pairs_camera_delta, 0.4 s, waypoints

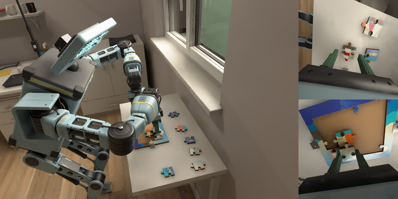R 37 155 1067, 13 85 52, -20 -49 85, 43. L -66 48 1249, 9 84 54, 95 -23 19, 61. Base. Camera 743, -9 -84 -54

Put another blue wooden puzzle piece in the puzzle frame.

R: position x=+0 y=+2 z=+1 rotation rx=-0.1 ry=-0.7 rz=-0.4 grip=-7 | L: position x=+1 y=+3 z=+1 rotation rx=+0.1 ry=+0.0 rz=+0.1 | base forward=+0 left=+0 turn_left=+0.0
